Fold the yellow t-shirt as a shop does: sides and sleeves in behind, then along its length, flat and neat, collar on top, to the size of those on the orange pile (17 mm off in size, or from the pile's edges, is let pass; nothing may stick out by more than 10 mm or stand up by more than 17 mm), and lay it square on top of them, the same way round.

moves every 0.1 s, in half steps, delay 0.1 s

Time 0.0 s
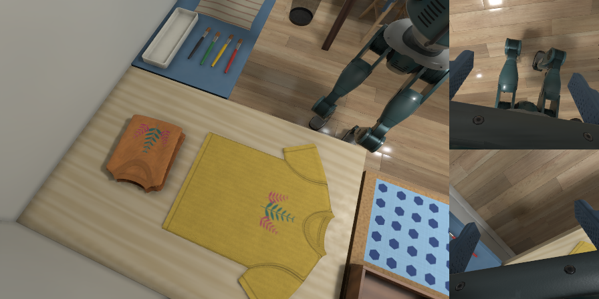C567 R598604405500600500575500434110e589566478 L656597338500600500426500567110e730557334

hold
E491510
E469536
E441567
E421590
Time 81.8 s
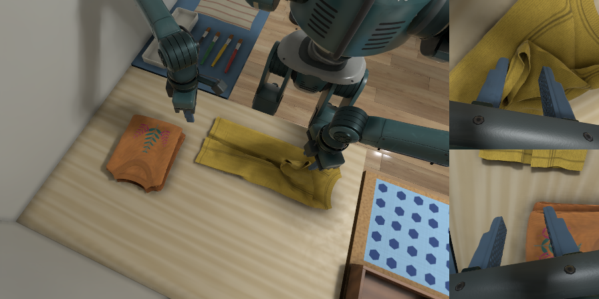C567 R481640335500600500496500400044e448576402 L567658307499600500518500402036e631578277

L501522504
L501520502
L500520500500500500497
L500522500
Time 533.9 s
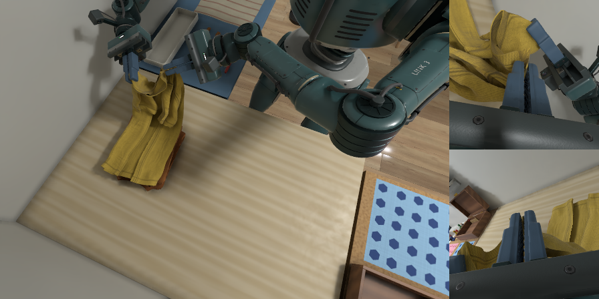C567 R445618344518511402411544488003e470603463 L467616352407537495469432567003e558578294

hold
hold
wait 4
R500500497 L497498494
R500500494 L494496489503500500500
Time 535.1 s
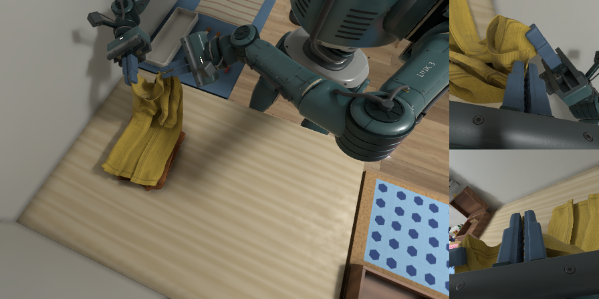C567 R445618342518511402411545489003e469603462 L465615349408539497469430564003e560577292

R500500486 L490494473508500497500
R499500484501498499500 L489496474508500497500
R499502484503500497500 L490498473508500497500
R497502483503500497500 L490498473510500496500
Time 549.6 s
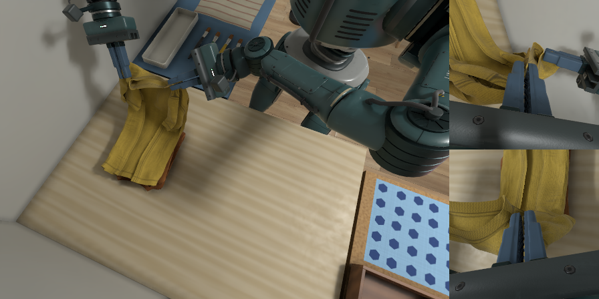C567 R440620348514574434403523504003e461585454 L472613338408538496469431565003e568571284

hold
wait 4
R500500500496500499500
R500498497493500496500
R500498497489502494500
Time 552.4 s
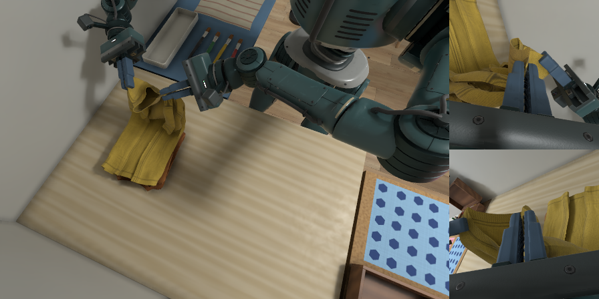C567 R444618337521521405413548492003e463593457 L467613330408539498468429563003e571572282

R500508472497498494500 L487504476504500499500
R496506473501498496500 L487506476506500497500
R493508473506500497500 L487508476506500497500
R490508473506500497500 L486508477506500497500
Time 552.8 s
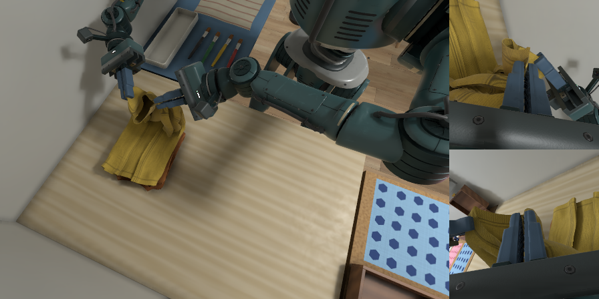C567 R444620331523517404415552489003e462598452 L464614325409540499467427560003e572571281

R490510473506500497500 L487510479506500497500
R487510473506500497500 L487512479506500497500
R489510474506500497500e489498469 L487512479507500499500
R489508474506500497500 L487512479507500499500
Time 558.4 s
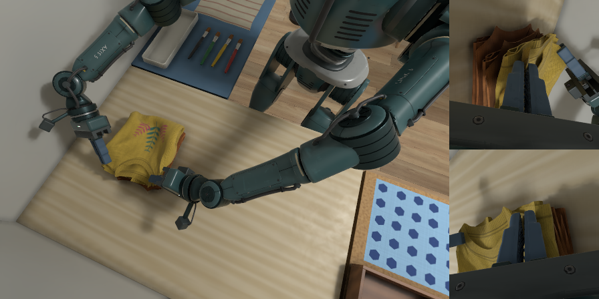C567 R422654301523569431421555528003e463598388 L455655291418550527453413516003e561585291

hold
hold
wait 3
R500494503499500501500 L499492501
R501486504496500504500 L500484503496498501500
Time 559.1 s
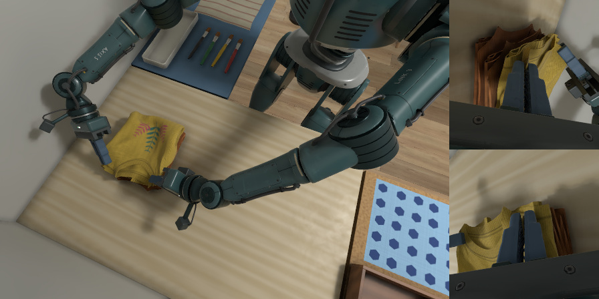C567 R422655301523569431421555528003e464598386 L455655291418550527453413516003e560585291

R501478507493502504500 L501474504493498501500
R504472507490500504500 L501468507492498500500
R504468507489500506500 L501464504490498501500
R504468507487500507500 L501464507490498501500
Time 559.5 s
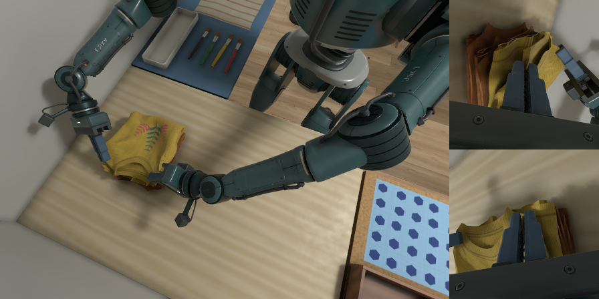C567 R422651302521566428419553526003e460597396 L455650292417551524453414519003e562580289

R503468508487500507500 L503466508490500501500
R504468510489500506500 L503466511490500501500
R504468510487500504500 L503466511490500501500
R504468510487500504500 L503466511490500504500
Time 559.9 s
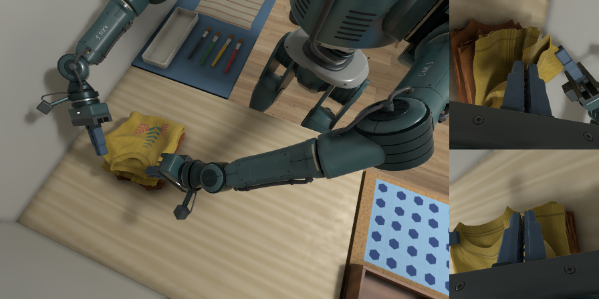C567 R423644304517560422417551521003e456595406 L456643294416551520454415526003e565574287

R506470511489500506500 L503466511490500504500
R506470511489500506500 L504468513490500504500
R504470513489500506500 L506466514489500506500
R504470513489500506500 L504466516487500504500
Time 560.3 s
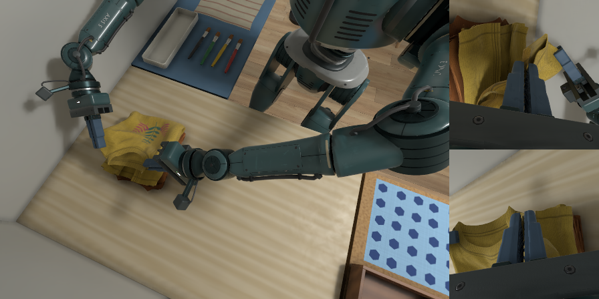C567 R424637306515554417415550517003e455594415 L456635296415550516456416532003e568570284

R506470511489500506500 L504468516489500503500
R506470514487500504500e498490535 L506468517490500504500
R507472516487500504500e500492537 L507470518490500504500
R507470516489500506500 L506470517489500506500
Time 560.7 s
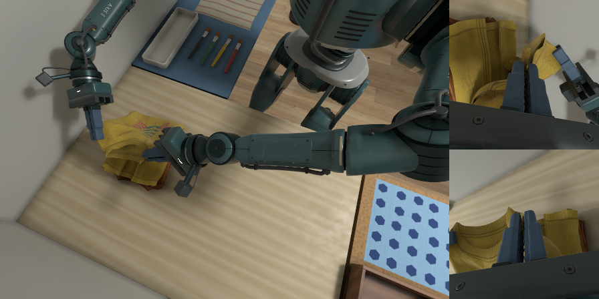C567 R425630309513547413413548513003e454593422 L458628300413549511459418539003e572569282

R507472516489500506500 L504468518489500506500
R507470518487500504500 L507470518487500504500
R507472518487500504500 L507470518487500504500
R507472518489498506500 L507470521490502504500
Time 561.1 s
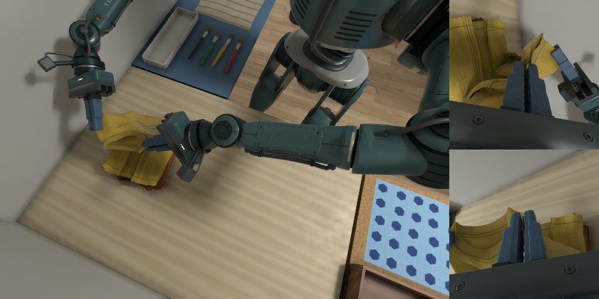C567 R426624312511540409411545509003e455593429 L459622303412546507462420546003e575569280

R508472520490498504500 L507470521490502504500
R508472520489500503500 L508470520487500504500e501486501
R508474520487500504500 L507470521487500504500e500484503
R508474520489500506500 L507472521489500506500e500486503
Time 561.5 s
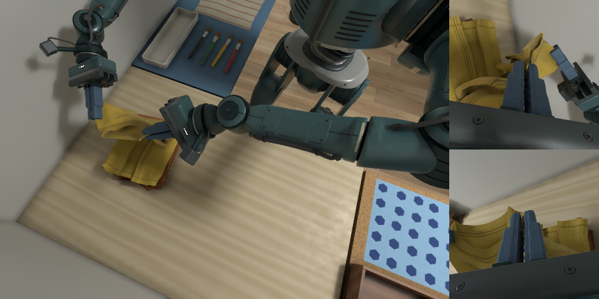C567 R428618317510532406410543505003e456593436 L461615308410544503464423553003e576567279

R508474520489500506500 L508474523489500506500e501488501
R508474520487500504500 L508474523489500506500e500490503
R508476523487498504500 L508472523487500504500e500488503
R510476521487498504500 L508474525487500504500e499486504
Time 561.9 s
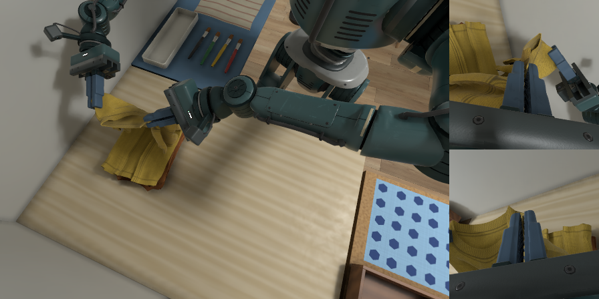C567 R430612321508524403408540502003e457594442 L462609312409541499467427559003e576564280

R510474521489500506500 L510474527487500504500
R510478521489500506500 L510476524487502504500
R508478520489500506500 L508478523490502504500
R506482517490500504500 L508482520492500503500
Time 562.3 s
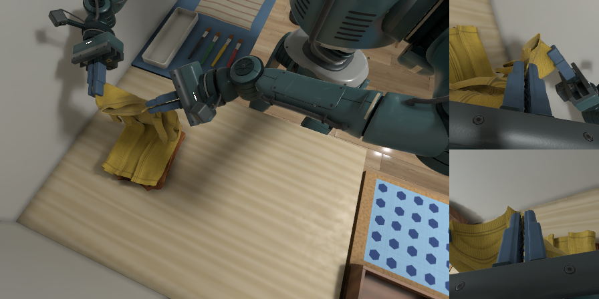C567 R432607326508516402407536498003e459594448 L465604318407537496469431566003e576561281

R504488513493498501500 L506486514493500504500
R504492507496498501500 L503492511494500503500
R503496503 L501498504
hold
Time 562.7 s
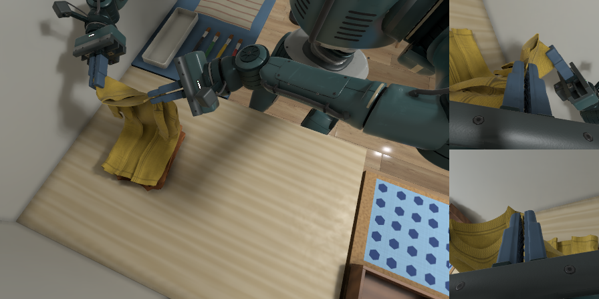C567 R433605329508511401406535496003e461595451 L466601321407535494471434569003e575560282

hold
L500500500
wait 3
R496500504499502501500 L494498500
R491500506500506503500 L487496501
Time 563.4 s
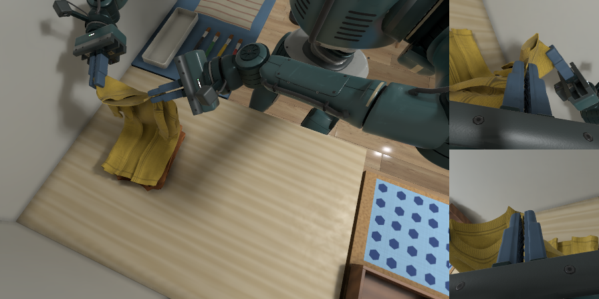C567 R433604329508511401406534496003e461595451 L466601321407535494471434570003e575559282

R487500510501510504500 L482496501499498501500
R484498513501512507500 L477496503
R484498515501512507500 L475496503499498504500
R484498515501512507500 L473496501
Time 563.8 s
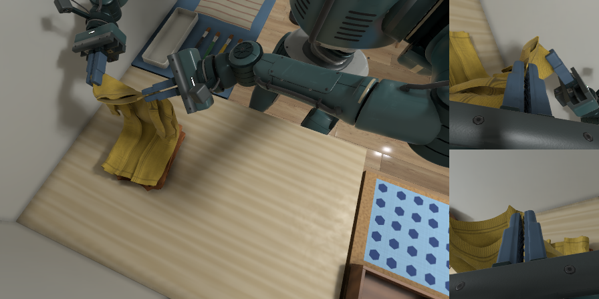C567 R431604331501511401405532502003e462594454 L462600322406534493471434570003e572560284

R487498513503512506500 L473498501497498503500
R484500513504512507500 L475498503
R486500511503512508500 L475500503499498501500
R487500513501512507500 L476500501500498503500
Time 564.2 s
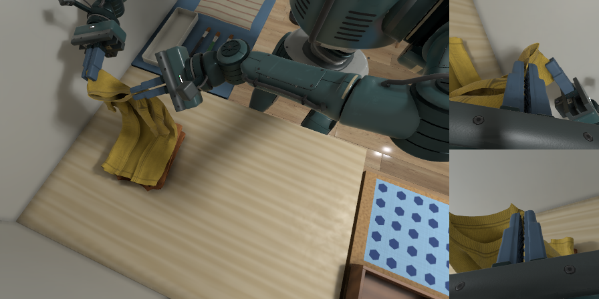C567 R428604333493513401404528510003e463591457 L457599322406533491471435570003e568561287

R489502511503510506500 L475500503499498504500
R489500511503510506500 L475498503
R489500511501508504500 L475500503
R491502511501508504500 L476502501499498501500
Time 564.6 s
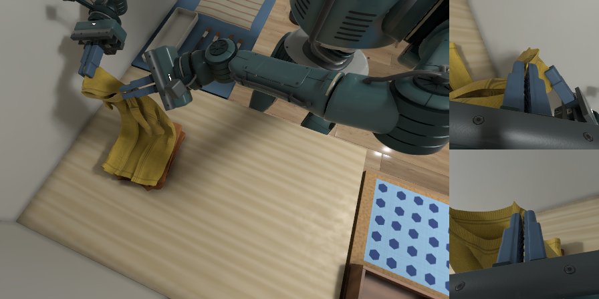C567 R425604336483514402404522519003e463589459 L451599322405531490471435570003e564563289

R493504510501508504500 L476506501
R493502510503506506500 L476506501499498501500
R491502511503506506500 L476508504499498501500
R491502511501508504500 L476508504e482508518
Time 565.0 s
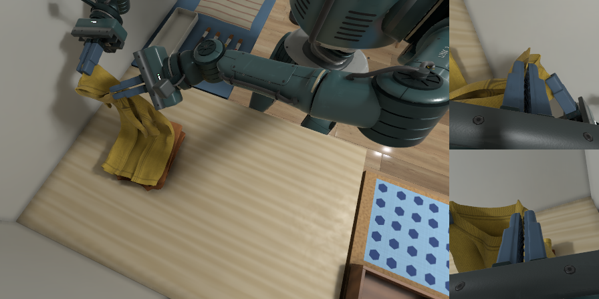C567 R423605338478515404405519525003e464588460 L446600323405530488471435570003e561565293

R493504510501508504500 L477510503499498501500e482510518
R494504508503506503500 L476510501500498503500e482514518
R496504510503506503500 L479510501500498503500
R496502507501506504500 L483508503
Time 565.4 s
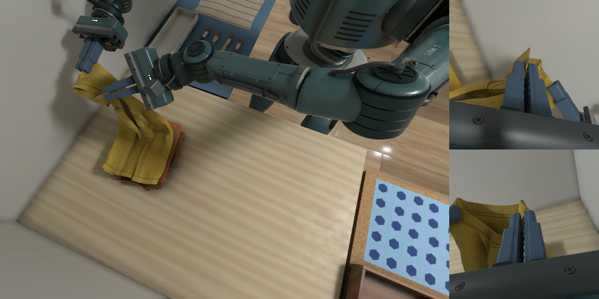C567 R422605340473516405406516530003e465586462 L440602323405529487470435570003e557567297

R499504504 L487506501
R499504504501502501500 L492506500
R499502501501502501500
R500500500
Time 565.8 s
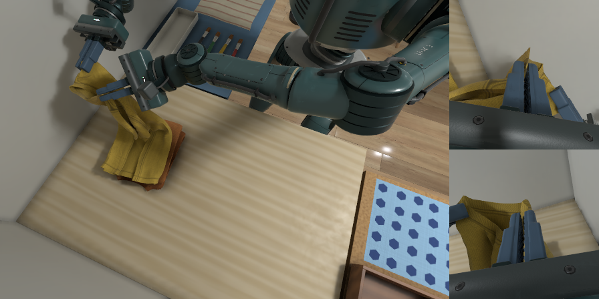C567 R421606342470516406406514533003e465585462 L437604323405528486470434569003e555569299

hold
hold
hold
hold
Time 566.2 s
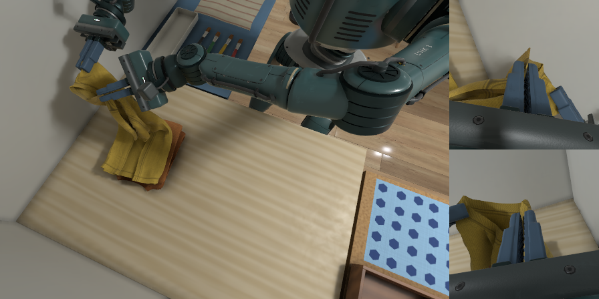C567 R421606342469516406407513533003e465584462 L437604324405528486470434569003e555569299

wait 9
R500500503 L499500507
R501500504 L500502514503500497500
R501502507 L498504521504500496500
R500502508 L500506525507500496500
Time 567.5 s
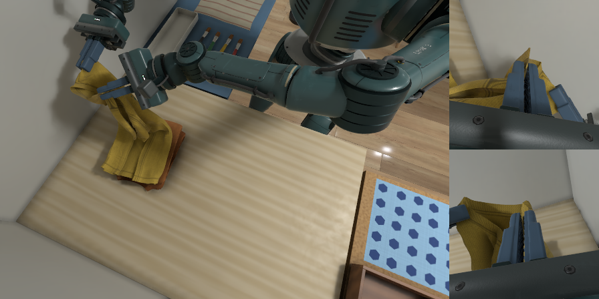C567 R421606342469516406407513533003e465584463 L437604325405529486470434569003e554569299

R500502508 L500508528507500496500
R501502507 L503510525509502494500
R503502506 L504510521509502494500
R501502504 L506512517507502496500
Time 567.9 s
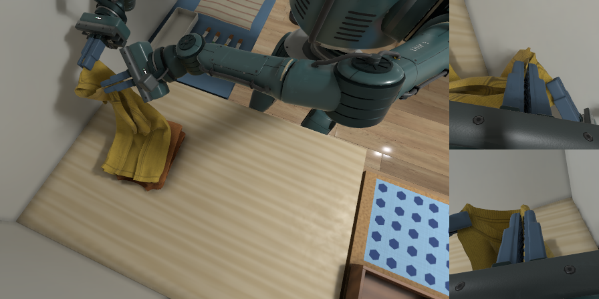C567 R421606344469516406407513533003e466585464 L438606331406534489467431565003e553569301

R501504504 L507514516507502496500
R501504504500498500500 L508516514509502494500
R501504504 L510518513509502494500
L511520511507502496500
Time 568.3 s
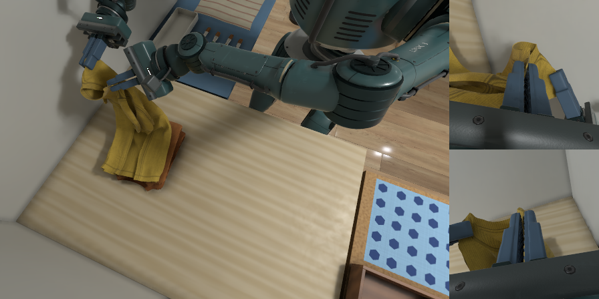C567 R422607345470517406406513532003e467585465 L439609334408538492466429561003e552570301

R500504503500498500500 L510522510507502496500
L508524511509502494500
R501504501 L508524511509502494500
L508524511507502496500
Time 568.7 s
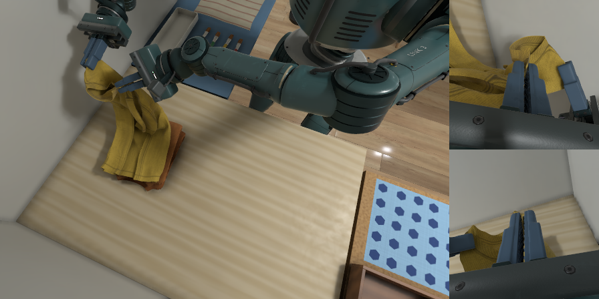C567 R422608345471517406406514531003e467587465 L441614337409541496464426557003e553572301

R501502501500498500500 L511522509507502496500
R501500499500496500500 L511520509506502497500
R503500497500496500500 L514516506504504499500
R504498496 L517516503504504499500
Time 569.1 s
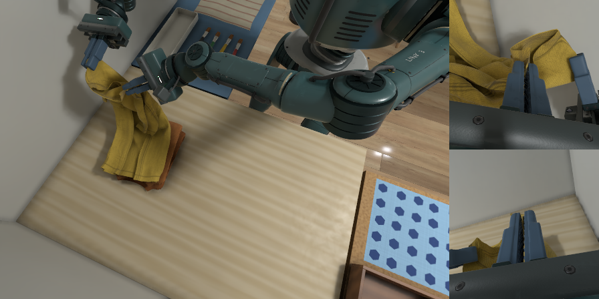C567 R422608345473516405406514530003e467588465 L443618339410543499463425555003e553574299

R506500497499498499500 L517514497
R506498497499496499500 L517512497503502500500
L511508497
R501498499 L508506497501502499500e506492494
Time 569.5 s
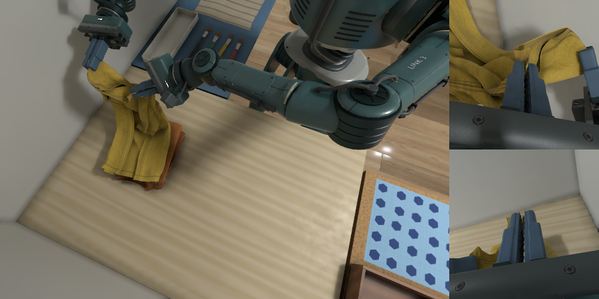C567 R423608344475516405405515527003e467589465 L447621338410544502464424554003e556577296

R501500499
hold
hold
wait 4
Re501510499
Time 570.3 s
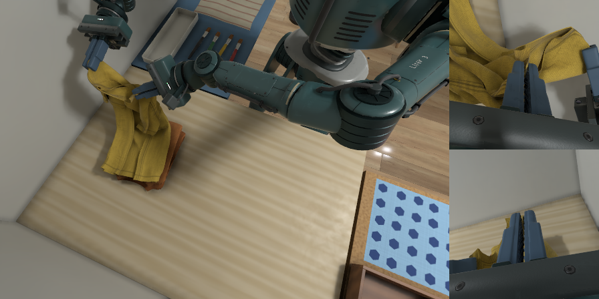C567 R423608344475516404405515527003e467589465 L448622338410544503464424554003e556576296

hold
Re503514500
Re504518501
R500500500e504524499
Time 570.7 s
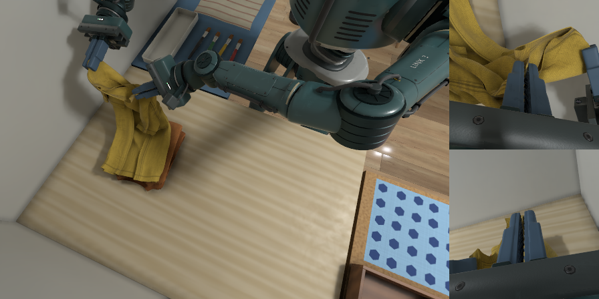C567 R423608344475516404405515527003e468591465 L448622338410544503464424554003e556575296

Re506526500
R501500499e507532499
R503500497501500499500e504524496 L506492497499500501500
R507502493503500497500e497498497 L516480490496502501500
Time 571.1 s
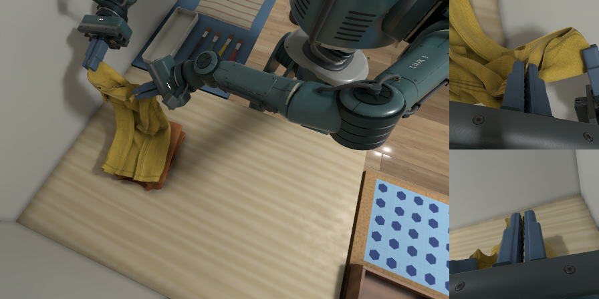C567 R423608344475516405405515527003e469597465 L448622338410544503464424554003e556576296

R514502489506502494500e492472500 L530466479493504501500
R521504487510504490500 L541452470489504500500
R524506487510504487500 L547448471486506500500
R521508490510506487500 L544456476484506501500
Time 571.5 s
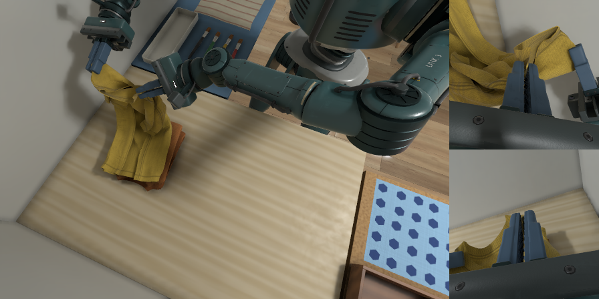C567 R426608342475521406406518529003e467594464 L453615334410543502466426558003e561569291

R518510490513504490500e494502491 L535470485484508501500
R514510494517496497500e493496490 L527484493482508501500
R514510500521488504500 L523496500480510500500
R516514501524482510500 L520502506477512500500
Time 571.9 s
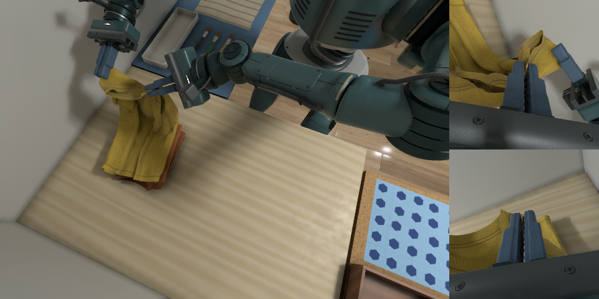C567 R430610340475532408408521532003e466593462 L462608331410543502470434569003e568561287

R516516501524478513500 L520504506477512500500
R516516504524476513500 L520504509477512500500
R516516507524476513500 L518504510479512498500
R514516509524478513500 L518504513477512500500
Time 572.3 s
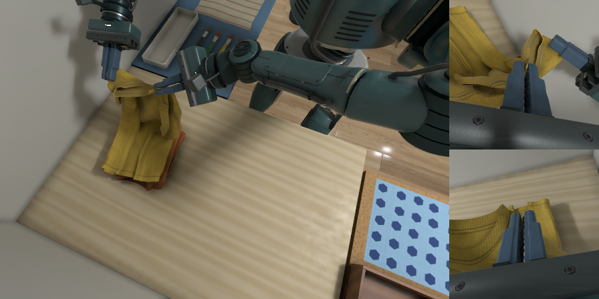C567 R433613340484544412403510522003e465594460 L465609332410543503476444579003e570557287

R511516509523478514500 L515504516477512500500
R510514510518474516500 L513506516479510498500
R510512513515472516500 L511506517480510497500
R510510516514472517500 L511506520480512497500
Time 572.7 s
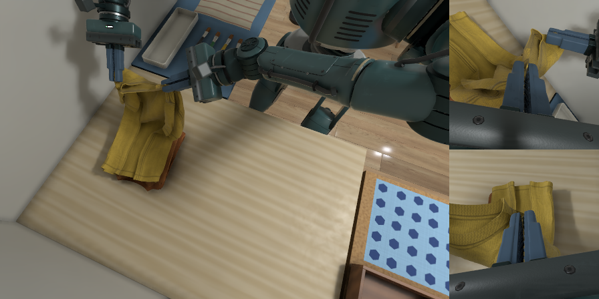C567 R436617342495558419400496503003e464595457 L469610335410544503483460590003e570553288

R510510516514472517500 L511506520479512498500
R508510517514470517500 L511508520479512498500
R507510518514470517500 L511508523480512497500e489478523
R506510520514472517500 L508508523480510497500e487476527
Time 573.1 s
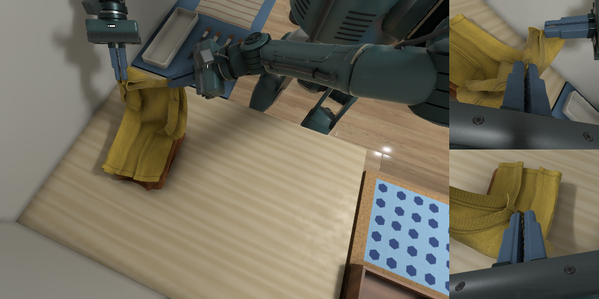C567 R439619346504566425403485481003e463595456 L472611339411546504491474596003e568550292

R507510521513472516500 L508508523480510500500e487480527
R507510521513470516500 L510510524479512498500e487484524
R506512520514470517500 L510510524480512497500e487484524
R506512520514472517500 L508510523480510497500e487484527
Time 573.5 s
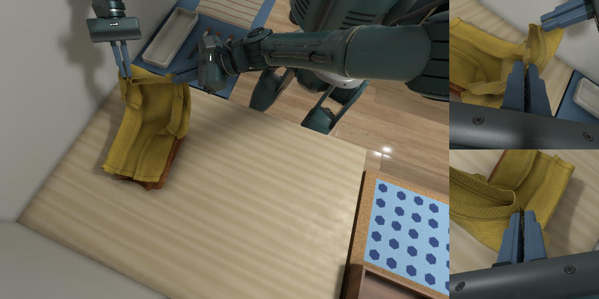C567 R440621350511574434412476459003e462595455 L474613344412547504499489599003e565546297

R507512521513472516500 L510512524480512497500e489488523
R508510520510468513500 L511512523477516497500e493496513
R507510518507466513500 L511512523477518497500e493498510
R507510518506466511500 L510512524477518497500e493496513
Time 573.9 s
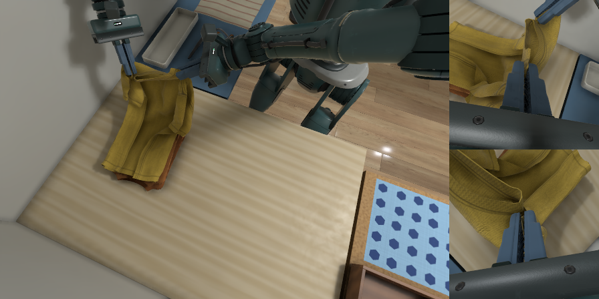C567 R442623354516581443426472439003e462595453 L475616349413549505508504600003e563544301

R507510521507466510500 L511514526477518497500e491498511
R507510521507466510500 L513516527476518496500e491504508
R507512521507466510500 L513516524476518496500e490508507
R507512521507466510500 L511516526477518497500e490508507
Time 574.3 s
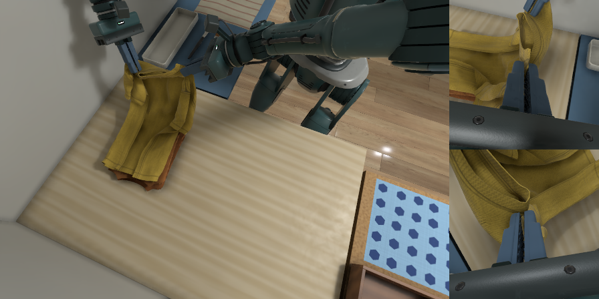C567 R444626358522585452446470422003e461596452 L477619354415552508521521596003e561544303

R506512523506468511500 L511516526477518497500e489508506
R506514523506468511500 L511518526476518496500e489510506
R506514523507466510500 L511520523476518496500e489510508
R504514521508466511500 L511522523477518494500e489512508
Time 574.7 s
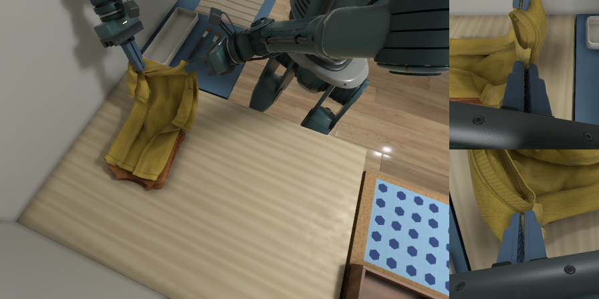C567 R445628363527588461469470410003e461596451 L479622360417555510534536587003e558546305

R503516523507466510500 L511522523477520494500e489512508
R504520524504466507500e500494500 L513524524476522496500e489514506
R504518521504472504500 L511522520480520497500e490512507
R500508511503484503500 L507512510
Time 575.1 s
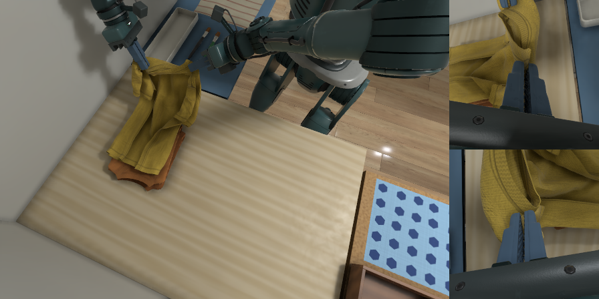C567 R447632367530591472494472404003e461596450 L481627365420559512547549574003e556549306

L504504501
hold
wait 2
R496500501
R497502503501504501500 L504502501499502499500
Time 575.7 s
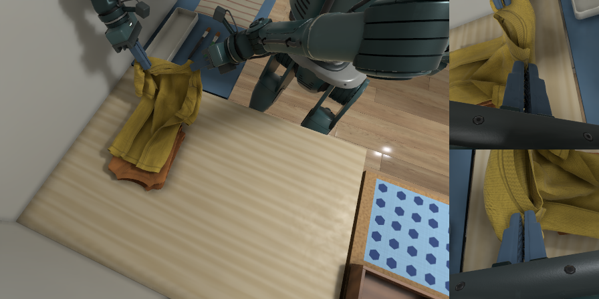C567 R448633368531592475501473404003e461596450 L482628366421560513550552569003e555550307

R499506504501510501500 L504508504494506497500e499504499
R501510504501516501500 L506514506489512497500e497510497
R501514504501522499500 L506520509484516496500e494514500
R503518506501528499500 L504524510482520496500e493518501
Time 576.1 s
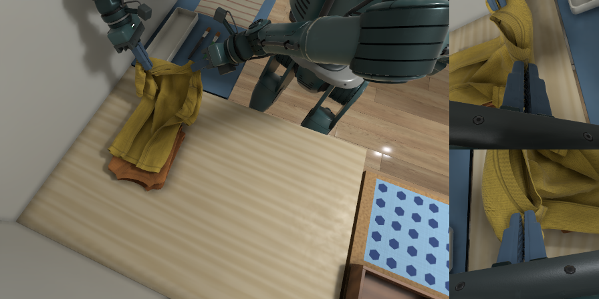C567 R448635369530592473494474404003e461596452 L482630367422561514555555563003e554552307

R504520507501530499500 L504526513480520497500e492520500
R506520506503530497500 L506528511480520497500e490518504
R506520506503530497500 L506530511480520497500e490518504
R504522504503530497500 L506530511480522497500e492520503
